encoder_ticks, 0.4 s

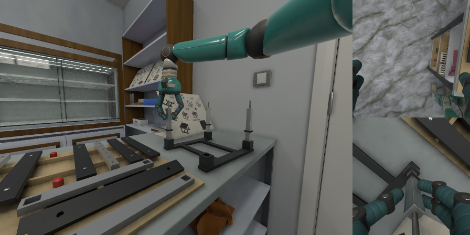R joints 104 83 -79 83 102 -90 -12, 535 -404 139, 2 0 -100, 82 58 1, 18, tips 0 -19 145, 12 16 146, -12 16 146. L joints 148 23 105 74 67 95 -155, 510 464 354, 26 0 -97, -1 -100 0, 126, tips 0 75 145, 12 -74 147, -12 -74 147. Torso joints 440. Base. Head -46 6. Camera 168 -66 182, 69 -71 -10, -72 -70 0
3226,2996,1153,2992,3211,1020,1907,18,0,-19,145,12,16,146,-12,16,146,3728,2305,3243,2887,2808,3127,284,126,0,75,145,12,-74,147,-12,-74,147,440,0,0,2048,1526,2113

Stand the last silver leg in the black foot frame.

3226,2996,1153,2992,3211,1020,1907,26,0,-22,146,12,21,146,-12,21,146,3728,2305,3243,2887,2808,3127,285,126,0,75,145,12,-74,147,-12,-74,147,440,0,0,2048,1526,2115
